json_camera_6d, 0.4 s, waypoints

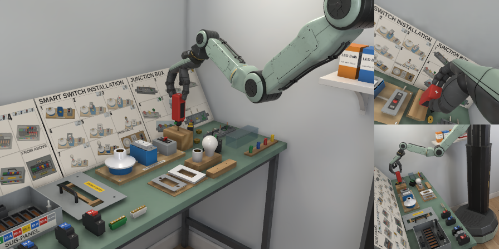R -38 -121 1709, -8 96 27, -65 -25 71, 41, tips 15 22 149, 31 81 150, 9 84 149, -13 51 68. Base. Camera 1518, 2 -94 -35
{"arm": {"position": [-0.038, -0.121, 1.709], "rotation": [-0.753, 0.114, -0.648, -0.653, -0.255, 0.713], "gripper": 0.041, "thumb": [0.015, 0.022, 0.149], "index": [0.031, 0.081, 0.150], "middle": [0.009, 0.084, 0.149], "ring": [-0.013, 0.051, 0.068]}, "base": [0.000, 0.000, 0.000]}

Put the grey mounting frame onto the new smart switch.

{"arm": {"position": [-0.041, -0.130, 1.636], "rotation": [-0.752, 0.113, -0.649, -0.654, -0.251, 0.714], "gripper": 0.067, "thumb": [0.019, 0.012, 0.148], "index": [0.030, 0.099, 0.150], "middle": [0.008, 0.103, 0.150], "ring": [-0.013, 0.049, 0.077]}, "base": [0.000, 0.000, 0.000]}
